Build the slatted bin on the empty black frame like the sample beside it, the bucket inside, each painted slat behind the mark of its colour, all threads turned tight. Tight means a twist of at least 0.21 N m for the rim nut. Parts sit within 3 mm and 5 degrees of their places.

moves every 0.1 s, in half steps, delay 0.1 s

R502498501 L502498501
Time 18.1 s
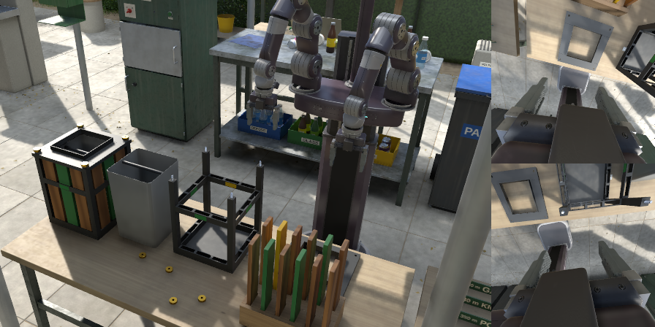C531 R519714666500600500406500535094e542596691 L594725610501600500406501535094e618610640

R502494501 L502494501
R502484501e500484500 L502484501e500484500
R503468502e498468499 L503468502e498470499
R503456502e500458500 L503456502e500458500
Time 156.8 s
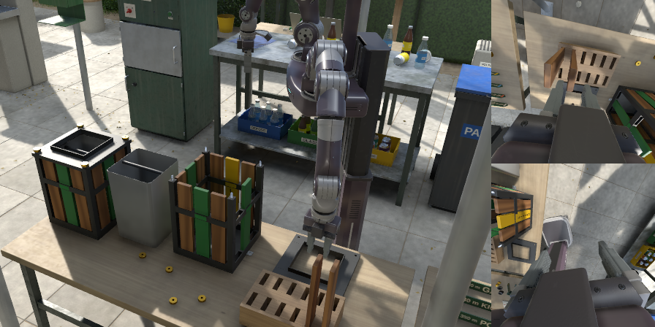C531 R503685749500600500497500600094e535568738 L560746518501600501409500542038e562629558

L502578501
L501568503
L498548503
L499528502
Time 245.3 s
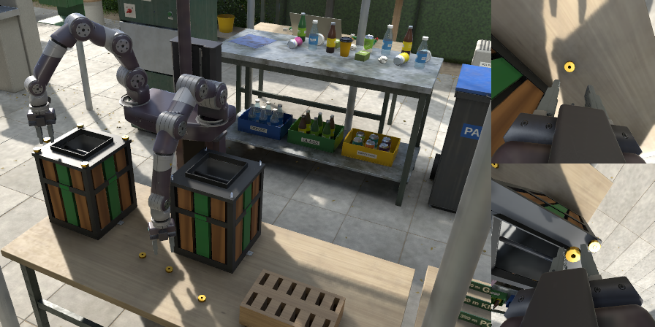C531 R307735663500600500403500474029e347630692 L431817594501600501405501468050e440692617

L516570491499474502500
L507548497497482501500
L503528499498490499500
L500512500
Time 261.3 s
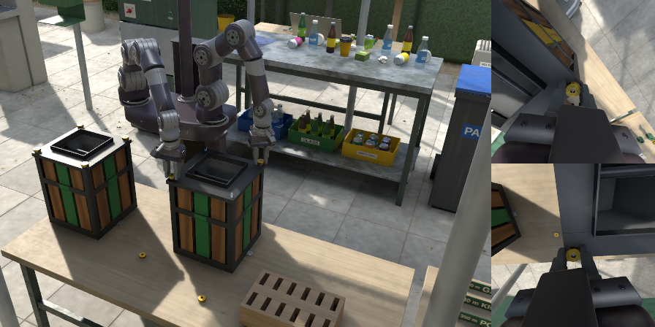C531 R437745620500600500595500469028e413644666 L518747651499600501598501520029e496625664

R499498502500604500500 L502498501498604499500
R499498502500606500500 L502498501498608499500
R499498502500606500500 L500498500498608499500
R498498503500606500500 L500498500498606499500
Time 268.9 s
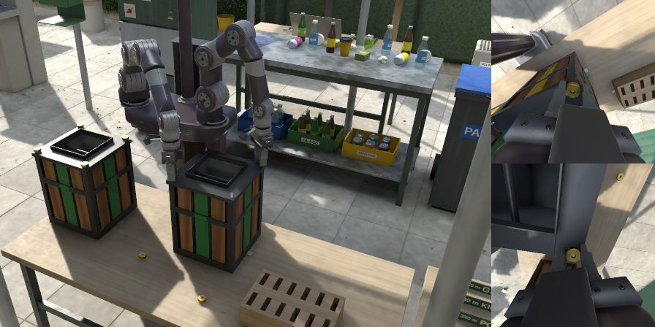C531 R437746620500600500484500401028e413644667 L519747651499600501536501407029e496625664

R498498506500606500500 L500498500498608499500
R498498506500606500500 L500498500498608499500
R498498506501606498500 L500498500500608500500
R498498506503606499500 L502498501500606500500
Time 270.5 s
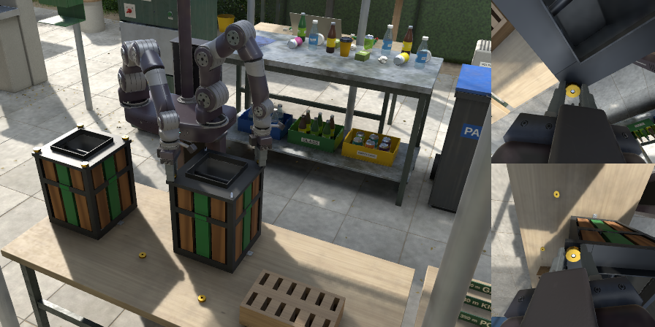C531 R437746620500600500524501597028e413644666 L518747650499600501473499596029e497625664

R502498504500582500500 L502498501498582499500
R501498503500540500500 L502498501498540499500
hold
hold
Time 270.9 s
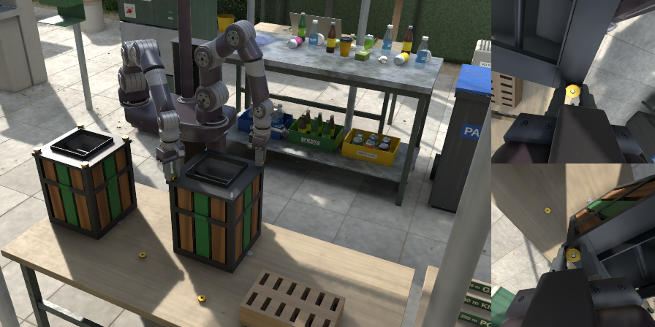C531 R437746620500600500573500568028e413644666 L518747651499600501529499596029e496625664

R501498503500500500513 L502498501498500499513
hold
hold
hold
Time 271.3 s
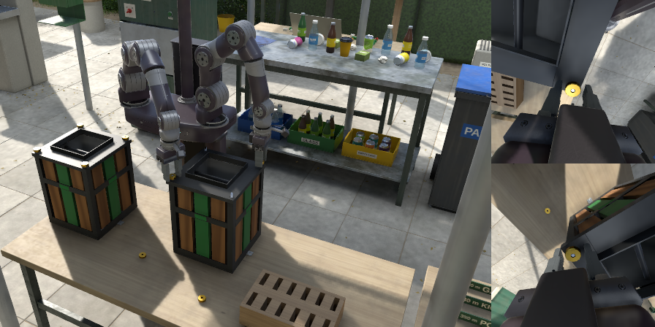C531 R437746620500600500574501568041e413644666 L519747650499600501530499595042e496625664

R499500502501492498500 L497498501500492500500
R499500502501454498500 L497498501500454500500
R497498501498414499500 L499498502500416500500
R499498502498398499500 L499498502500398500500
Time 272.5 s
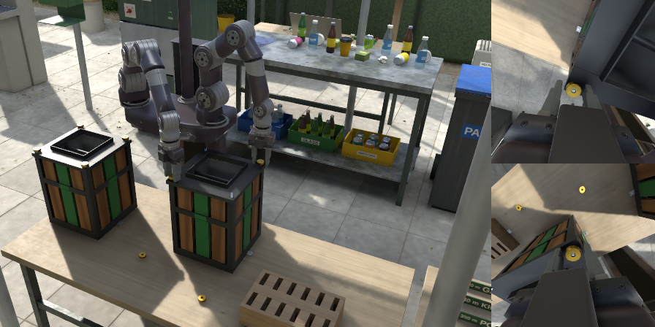C531 R437746620500600500421500561041e413644666 L519747650499600500401499514042e496625664

R499498502500394500500 L499498502500394500500
R499498502500394500500 L497498501500394500500
R499498502500394500500 L497498501500394500500
R499500502500394500500 L499498502500394500500
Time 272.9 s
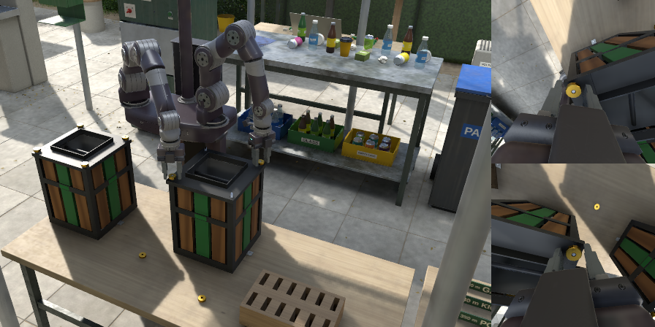C531 R437746620500600500401500485041e413644666 L519747650500600500422500438042e496625664

R499500502500394500500 L499498502499394502500
R499498502500396500500 L499500502499396502500
R499498502500396500500 L499500502500394500500
R497498501500394500500 L497498501500394500500
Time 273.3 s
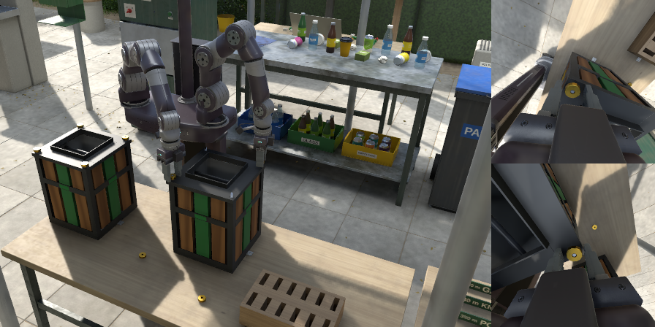C531 R437746620500600500442500418041e413644666 L519747650499600500490500400042e496625664

R497498501500394500500 L497498501500394500500
R499498502498394499500e500498500 L499498502500394500500e493502503
R499500502498394499500 L499498502500394500500
R498500503500392500500 L498498503500392500500
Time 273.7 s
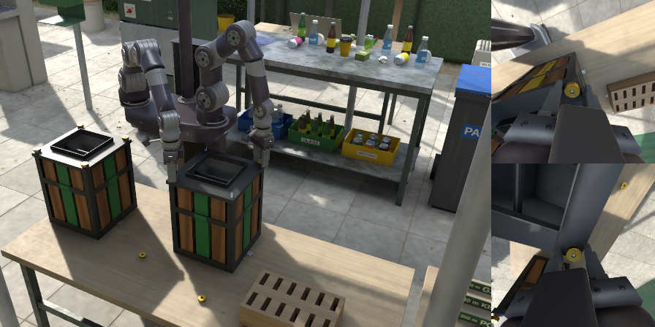C531 R437746620500600500518500402041e413644666 L519747650499600501565501424042e496625664

R499498502500394500500 L499498502501394498500
R499498502500396500500 L499498502500396500500
R499498502500402500500 L497498501500402500500
R499498502500438500500 L497498501500438500500
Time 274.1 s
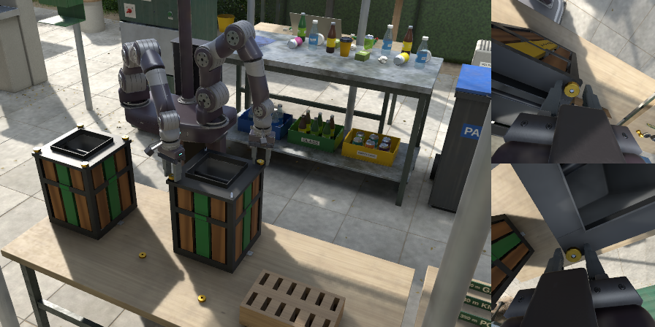C531 R437746620500600500584500446041e413644666 L519747651499600501600501494042e496625664

hold
hold
R497498501498500499460 L499498502500500500460
hold
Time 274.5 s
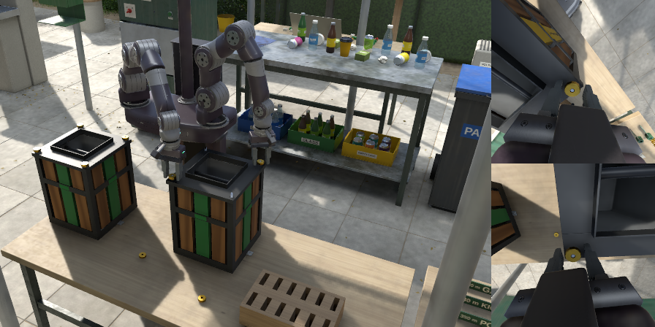C531 R437746620500600500596500470041e413644666 L519747650499600501598501522042e496625664

hold
hold
R499500502500508500500 L502498501499508497500
R499500502500546500500 L502498501499546497500
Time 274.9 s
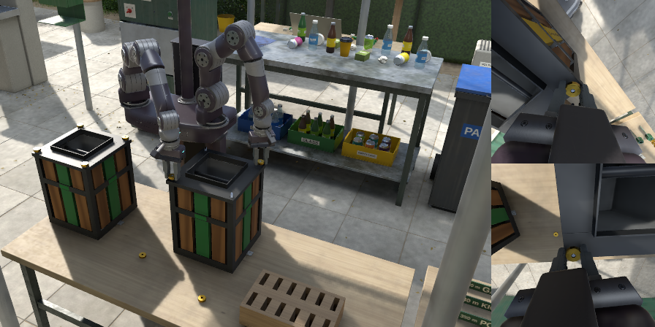C531 R437746620500600499596500471028e413644666 L518747650499600501597501522029e496625664

R499500502500584500500 L502498501500586500500
R499500502500602500500 L502498501500602500500
R499500502500606500500 L502498501498608499500
R498500503500606500500 L502498501498608499500
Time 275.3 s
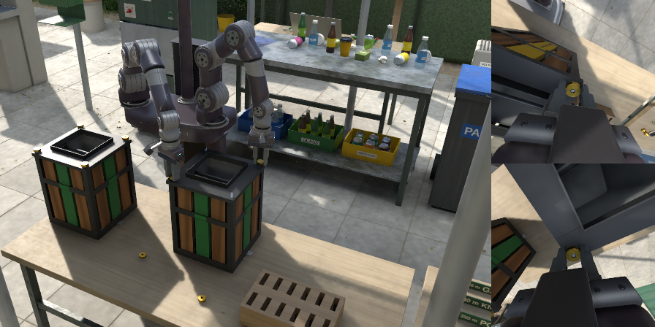C531 R437746620500600499568499426028e413644666 L518747650499600501596501471029e496625664

R498500503500606500500 L502498501500608500500
R498500503501608498500 L502498501500610500500
R498500503501606498500 L502498501498606499500
R498500503502606501500 L502498501498608499500
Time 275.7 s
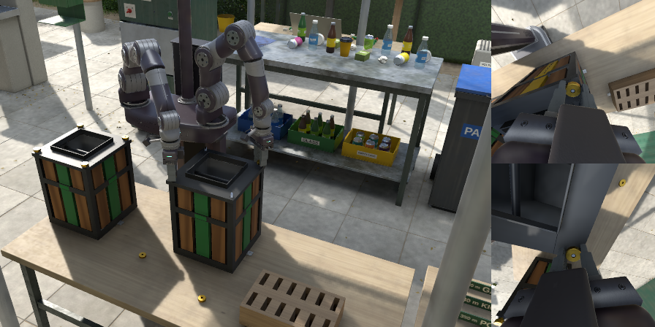C531 R437746620500600499494499400028e413644666 L518747650499600501545501411029e496625664

R499500504502606501500 L502498501498610499500
R499500504501606498500 L502498501498608499500
R498500506501606498500 L502498501498608499500
R498500506501608498500 L502498501498608499500
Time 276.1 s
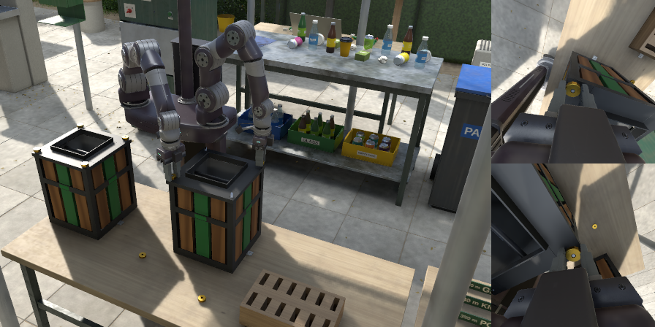C531 R437746620500600499424499435028e413644666 L518747651499600501466501406029e496625664

R498500506503608499500 L502498501498608499500
R498500506503606499500 L502498501498606499500
R501500506501606498500 L502498501498608499500
R501500506500606500500 L502498501498608499500
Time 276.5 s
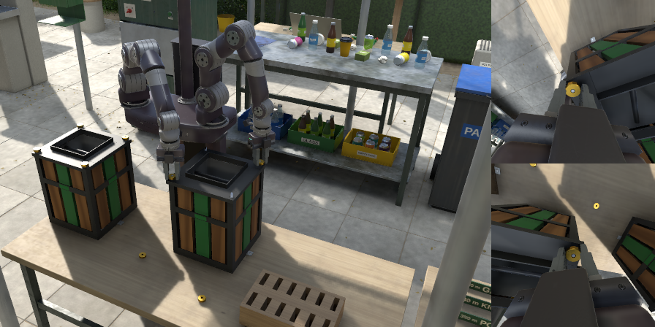C531 R437746620500600500401500510028e413644666 L518747651499600501409500459029e496625664

R501500506500606500500 L502500501500608500500
R501500506501606498500 L500500500500606500500
R501500506501606498500 L500500500500606500500
R501500506501606498500 L500500500497606501500
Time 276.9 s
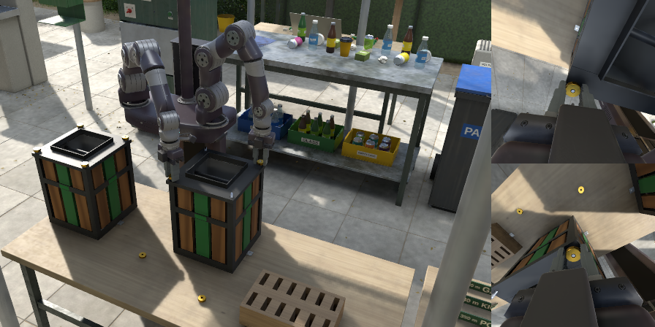C531 R437746620500600500439500579028e413644666 L518747651499600501408499538029e496625664

R501500506500608500500 L500500500499608502500
R502500504500608500500 L500500500500606500500
R502500504501606498500 L502500501498606499500
R502500504501606498500 L502498501498606499500
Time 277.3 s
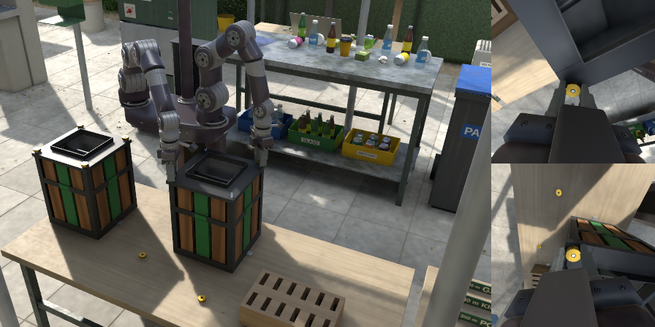C531 R437746620499600500515500599028e413644666 L519747651499600501463498593029e496626664

R502500504500598500500 L500498500498600499500
R501500503500562500500 L500498500498562499500
L500498500498522499500
hold
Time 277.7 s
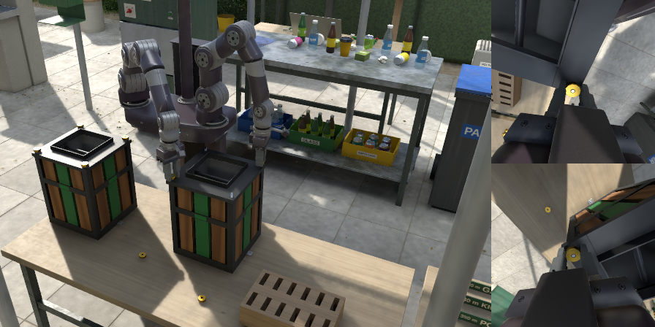C531 R437746620500600500572500569028e413644666 L519748651499600501528499596029e496626664

hold
R501500503498500499513 L502498501498500499513
hold
R501498503500500500500
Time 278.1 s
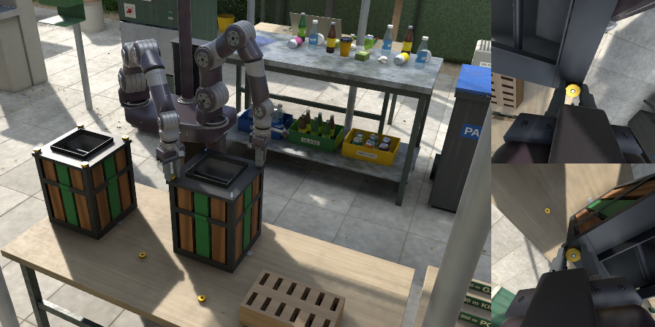C531 R437746620500600500573500568041e413644666 L519747650499600501531499595036e496625664

hold
R499498502500494500500 L496498502500492500500
R497498501500460500500 L496498502500454500500
R497500501500424500500 L497500501500414500500
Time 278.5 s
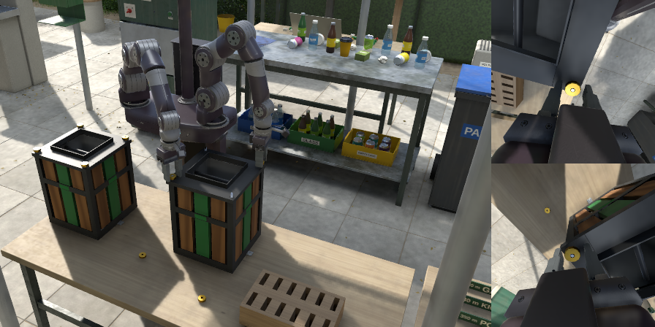C531 R437746620500600500572500569041e413644666 L519747651499600501528500596042e496625664

R499500502500408500500 L499500502500398500500
R499498502500404500500 L499498502500394500500
R499498502501404498500 L499498502500394500500
R499498502501404498500 L499498502500394500500
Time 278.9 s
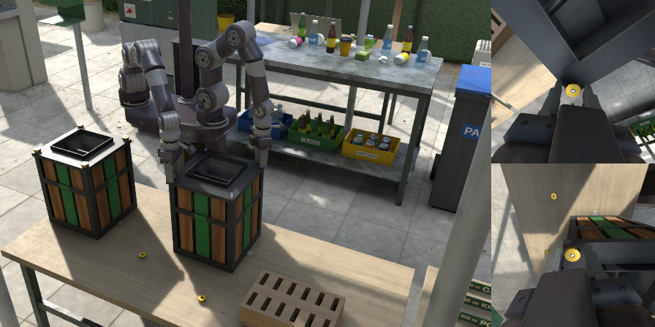C531 R437746620500600500516500599041e413644666 L519748651499600501458499591042e496625664

R499498502500406500500 L499498502500394500500
R499498502498404499500 L499498502500394500500
R499500502500404500500 L499498502500396500500
R497500501500406500500 L499498502500396500500
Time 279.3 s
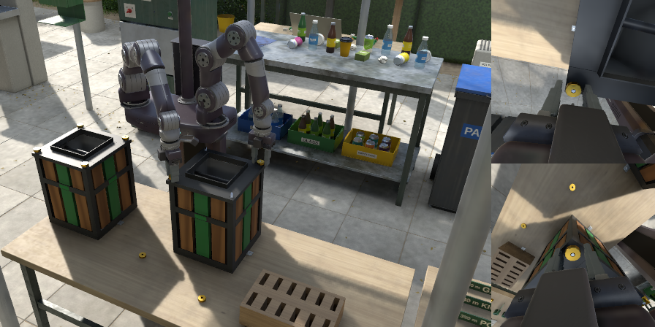C531 R437746620500600500446500584041e413644666 L519748651499600500405499532042e497625664

R499498502500404500500 L499498502500394500500
R499498502500404500500 L497500501500392500500
R499498502500404500500 L497500501500392500500
R497500501500406500500 L499498502500394500500
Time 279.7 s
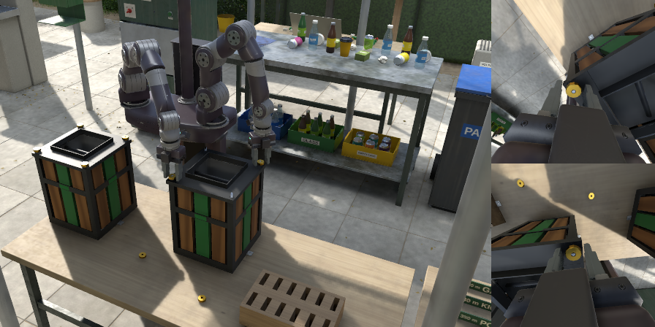C531 R437746620500600500404500528041e413644666 L519748650500600500411500455042e497625664

R497498501500406500500 L499498502500396500500
R499498502500404500500 L499498502499394502500
R499498502498404499500 L497498501499394502500
R499500502498406499500 L499498502500394500500
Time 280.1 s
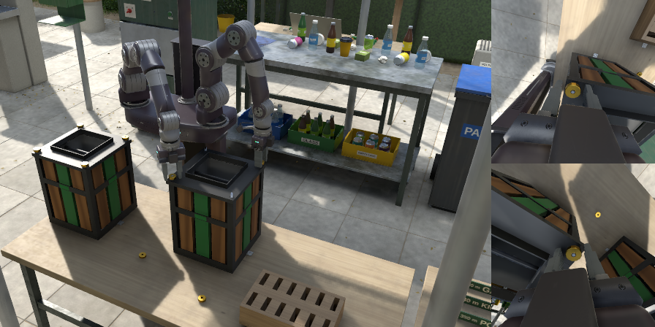C531 R437746620500600500410500457041e413644666 L519748650499600501471500404042e497625664

R499500502500406500500 L499498502500394500500
R498500503500406500500 L499498502500394500500
R499498502500406500500 L499498502500394500500
R499498502499404502500 L497498501500394500500
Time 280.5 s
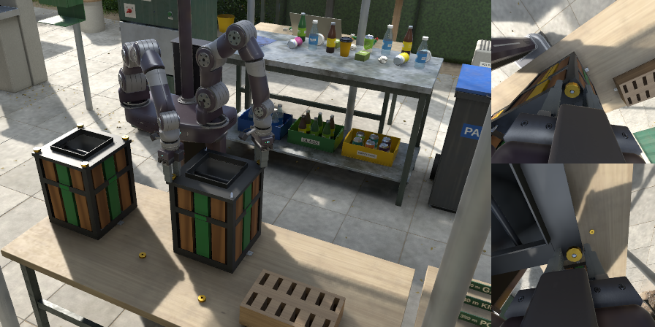C531 R437746620500600500460500408041e413644666 L519748650499600501549501413042e497625664

R499498502499404502500 L497498501501394498500
R499498502500406500500 L499500502501396498500
R497498501500404500500 L499500502500394500500
R497500501500410500500 L499498502500400500500
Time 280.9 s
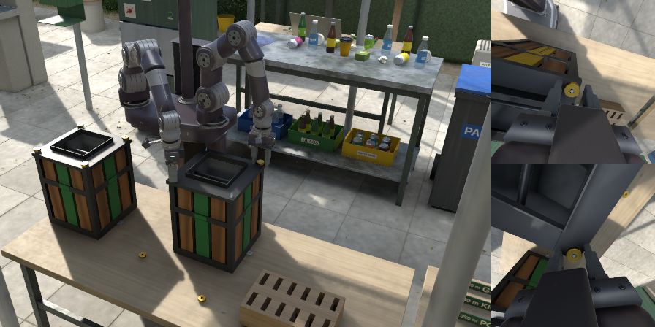C531 R437746620500600500531500405041e413644666 L519748650499600501597501474042e497625663

R499500502500444500500 L499498502500438500500
L499498502498480499500
R499498502498498499500
R499498502498500499460 L499498502500500500460
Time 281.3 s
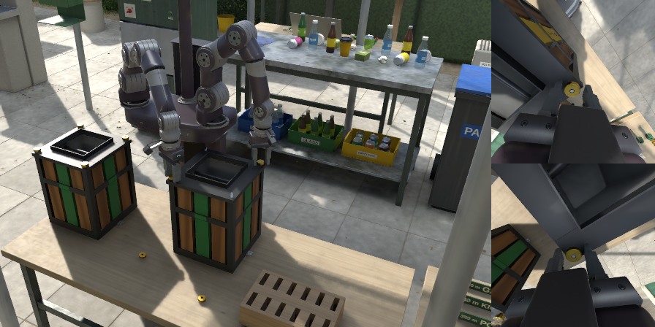C531 R437746620499600500568500427041e413644666 L519748650499600501598501522042e497625663

hold
L502498501
hold
R498498503500508500500 L502498501498508499500
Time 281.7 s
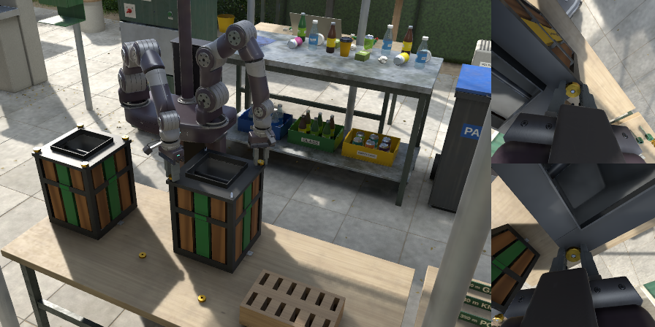C531 R437746620500600499568499427028e413644666 L518748651499600501597501522029e497625663

R498498503500542500500 L502498501498544499500
R498498503500580500500 L502498501501584498500
R498498503501598498500 L502498501501602498500
R498498503501602498500 L502498501498606499500
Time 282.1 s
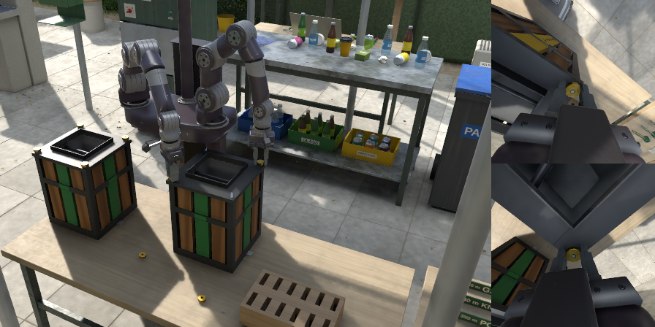C531 R437746620500600499543499410028e413644666 L518748651499600501600501491029e497625663

R498498503502602501500 L502498501497606501500
R498498503502600501500 L502498501498606499500
R498498503500600500500 L502498501498604499500
R497498505501602498500 L502498501498606499500
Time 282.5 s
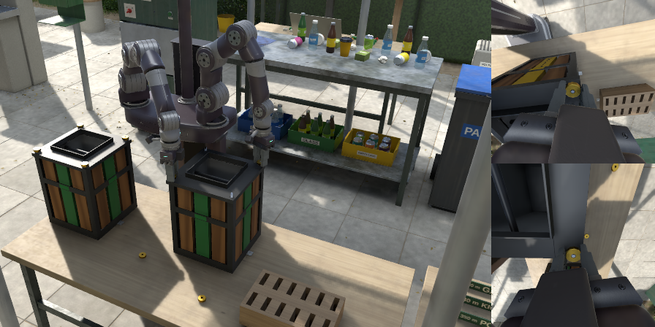C531 R437746620500600499469499405028e413644666 L518748651499600501564501423029e497625663

R498498506501602498500 L502498501498606499500
R498500506502602501500 L502498501499608497500
R498500506503600499500 L502498501498606499500
R498500506501600498500 L502498501500604500500
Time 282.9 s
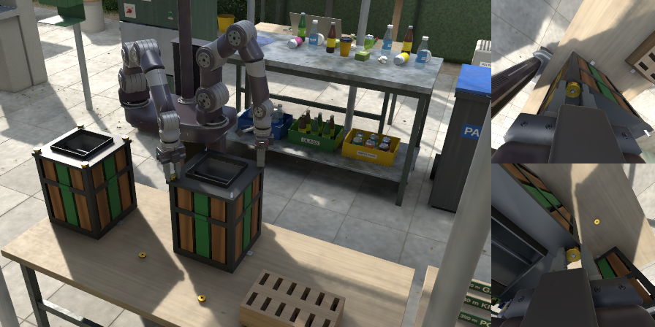C531 R437746620500600499412499453028e413644666 L519748651499600501490501401029e497625663

R500500507501602498500 L502498501498606499500
R500500507503602499500 L502498501498606499500
R500500507503602499500 L502498501498606499500
R501500506501600498500 L502498501498604499500
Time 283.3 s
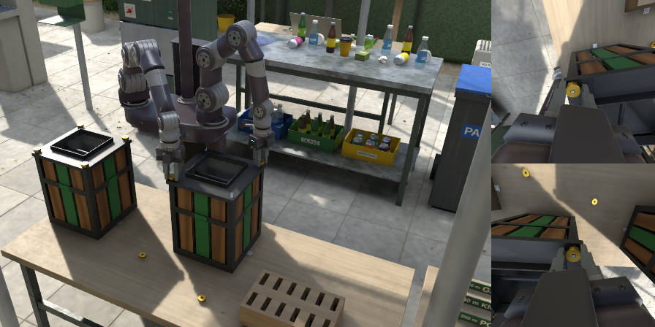C531 R437746620500600499404500527028e413644666 L518748650499600500422500437029e497625663

R501500506500600500500 L502498501498606499500
R501500506500602500500 L502498501500606500500
R501500506501600498500 L502498501500604500500
R501500506501600498500 L502498501498604499500
